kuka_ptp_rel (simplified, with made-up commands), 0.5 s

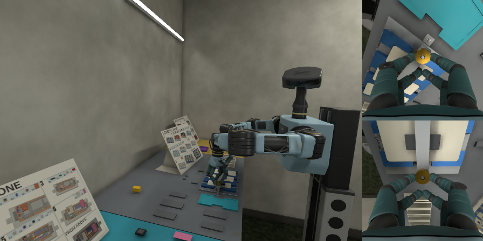R joints 69 61 -75 121 79 -92 60, 407 -219 63, 0 0 -100, 100 -2 0, 23, tips 19 -19 131, 19 20 131, -19 6 127, -19 -8 127. L joints 95 31 -103 107 91 -79 -71, 426 75 62, 0 0 -100, 82 57 0, 23, tips 19 20 131, 19 -19 131, -19 -8 127, -19 6 127. Torso joints 642. Base. Camera 336 1069 521, 28 -95 -15, -96 -28 2

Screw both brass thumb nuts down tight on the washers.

R: PTP_REL {A1 -2.32, A2 -1.39, A3 1.44, A4 2.41, A5 -1.03, A6 -0.97, A7 65.99}
R: GRIP(7.8)
L: PTP_REL {A1 -0.32, A2 2.09, A3 -0.12, A4 4.86, A5 -1.34, A6 0.23, A7 -59.75}
L: GRIP(7.8)
SET_torso({t1 1.9})
